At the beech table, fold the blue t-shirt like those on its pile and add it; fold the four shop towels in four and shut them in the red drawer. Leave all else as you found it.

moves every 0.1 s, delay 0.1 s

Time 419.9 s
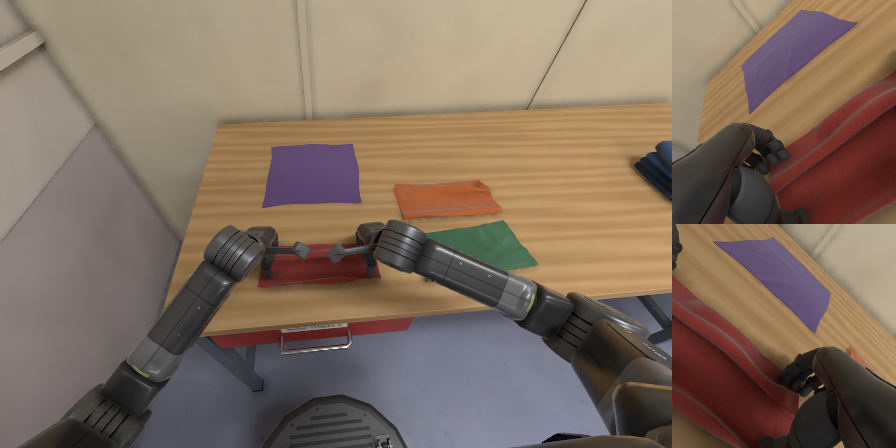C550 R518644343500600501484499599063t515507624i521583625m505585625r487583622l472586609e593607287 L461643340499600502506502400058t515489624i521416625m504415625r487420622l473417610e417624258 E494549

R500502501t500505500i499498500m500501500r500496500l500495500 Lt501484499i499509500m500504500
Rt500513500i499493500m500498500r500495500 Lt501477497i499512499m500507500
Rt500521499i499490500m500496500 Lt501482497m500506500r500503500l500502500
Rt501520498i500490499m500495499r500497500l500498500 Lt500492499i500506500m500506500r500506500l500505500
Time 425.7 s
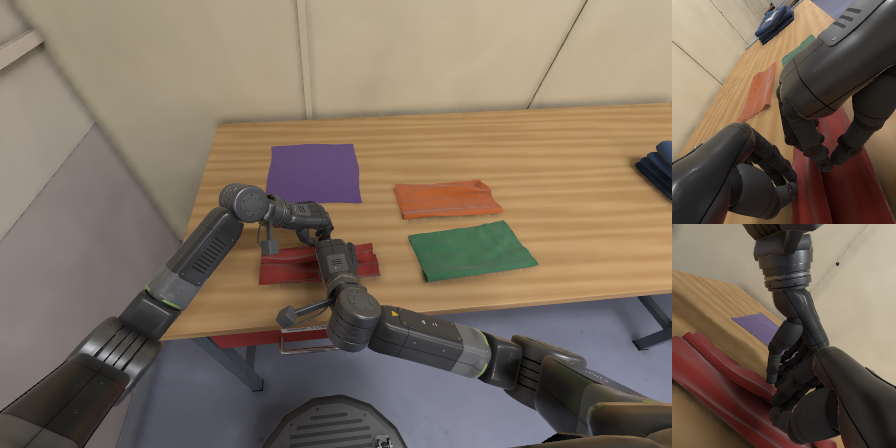C550 R494639336491588546483453587000t515538624i521551626m504551625r487551622l472553609e579622276 L490640350516598506408517465000t515461624i521448626m504448625r487449622l472447610e419612278 E494549

R498504500t501505498i500497499m500499499 L501504500t500495500i500505499m500504500r500504500l500504500
Rt501509497i500494498m500498499 Lm500504500
Rt501511496i500493498m500497499 Lt500494500
Rt500504499i500497499m500499500 Li500503499m500501499
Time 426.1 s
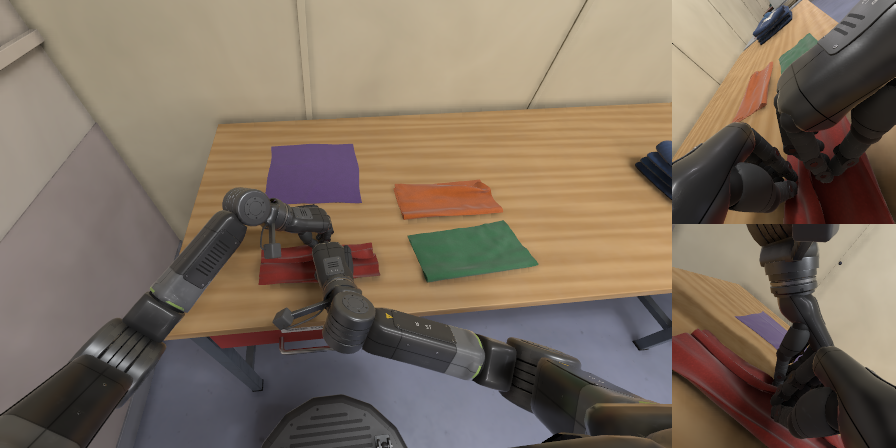C550 R492641336491588546483453587000t515541624i521551626m504550625r487551622l472553609e577622275 L491642350516598506408517465000t515459625i521449626m504452626r487452622l472450610e420613278 E494549

Rt500502499 Lt501490496i499506498m500503498
Lt501481493i499512495m501505497
Rt501503499 L500500499t502476490i498516494m501507497
L500501499
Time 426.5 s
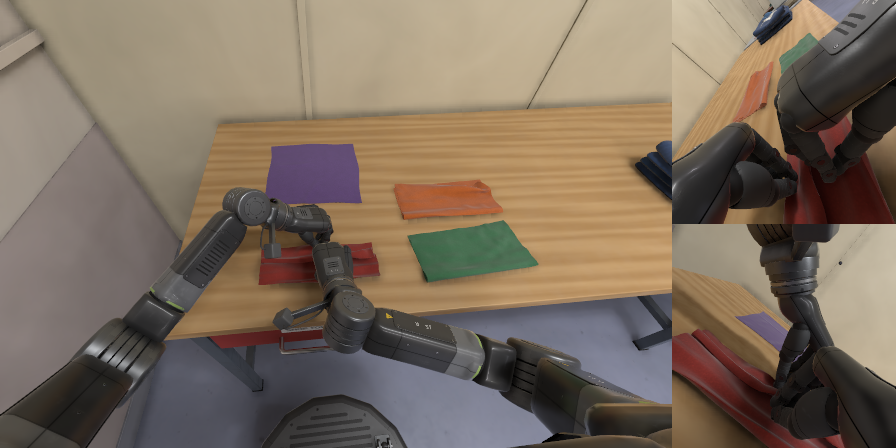C550 R492641336491588546483453587000t514540625i521549625m504549625r487551622l472553609e578622275 L491642350516598506408517465000t515457625i522449626m504452625r487453622l472451610e420613277 E494549

Rt501505499 L500502499
Rt501504499 L501503500
Ri500501500 L501503500
Rt500503499 L501503499
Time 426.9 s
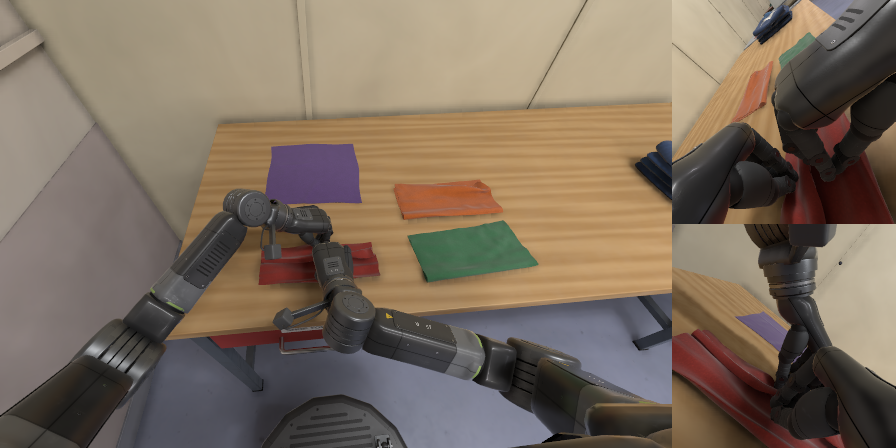C550 R492641336491588546483453587000t514539625i521549625m504549625r487551622l472553609e578622275 L491643350516598506408517465000t515455625i522449626m504453626r487453622l472451610e420613277 E494549

L500503499
hold
L500503499
hold
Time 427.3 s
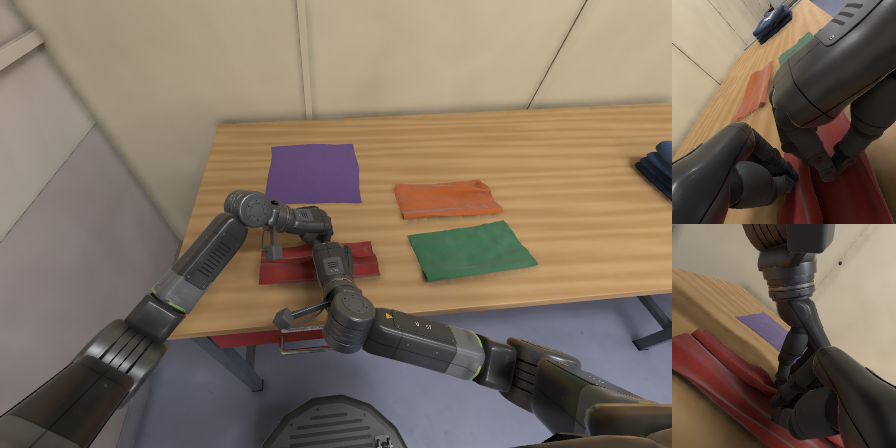C550 R492641336491588546483453587000t514539624i521549625m504549625r487551622l472553609e578622275 L491643351517598506408518465000t514454624i522449626m504455625r487453622l472451610e420613277 E494549

Rt501504498
hold
hold
Rt501505499i500501500
L500504499
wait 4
L500503499
Rt500504498
R501501501i501501500
R502504502
R503505502
